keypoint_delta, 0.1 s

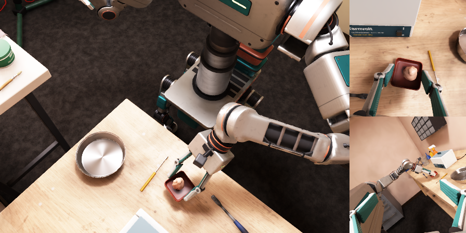R -160 561 736, 62 7 -78, -74 40 -55, 144. L 58 808 229, -46 82 -34, -59 1 81, 69. Camera 1744, 4 87 49, 100 -5 0

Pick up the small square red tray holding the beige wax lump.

R500500500 L468459502508502519472500520
